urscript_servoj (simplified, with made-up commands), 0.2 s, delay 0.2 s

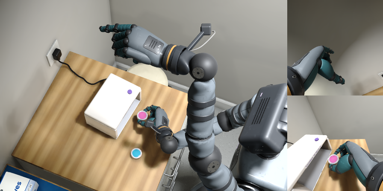R joints 21 3 -48 95 137 109 -38, 478 -110 876, 73 -7 -68, -9 -100 0, 23, tips 15 20 124, 15 70 125, 6 45 63, -10 42 56, -22 42 51. L joints 145 -2 -58 33 52 -84 29, 491 17 1558, 68 -3 -73, -73 5 -68, 71, tips 15 12 123, 15 -105 124, 6 -44 74, -10 -40 66, -21 -39 60. Torso joints 747. Camera 228 535 2461, 16 -41 -90, -93 -38 1
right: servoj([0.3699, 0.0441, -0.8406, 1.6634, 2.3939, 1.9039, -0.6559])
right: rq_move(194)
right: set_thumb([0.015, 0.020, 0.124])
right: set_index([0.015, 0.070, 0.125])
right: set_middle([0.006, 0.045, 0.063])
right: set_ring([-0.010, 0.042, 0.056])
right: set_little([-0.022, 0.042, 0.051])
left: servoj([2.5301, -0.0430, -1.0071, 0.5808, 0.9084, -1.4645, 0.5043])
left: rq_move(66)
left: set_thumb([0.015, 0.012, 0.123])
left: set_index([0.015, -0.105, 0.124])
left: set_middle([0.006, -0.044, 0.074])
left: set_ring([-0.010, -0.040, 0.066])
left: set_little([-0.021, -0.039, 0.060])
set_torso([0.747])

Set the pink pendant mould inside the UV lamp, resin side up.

right: servoj([0.4211, -0.0334, -0.8557, 1.5186, 2.3956, 1.8905, -0.5982])
right: rq_move(234)
right: set_thumb([0.016, 0.029, 0.123])
right: set_index([0.017, 0.061, 0.123])
right: set_ring([-0.010, 0.042, 0.057])
left: servoj([2.5304, -0.0421, -1.0066, 0.5827, 0.9087, -1.4649, 0.5052])
left: rq_move(64)
left: set_ring([-0.010, -0.040, 0.065])
left: set_little([-0.021, -0.039, 0.059])
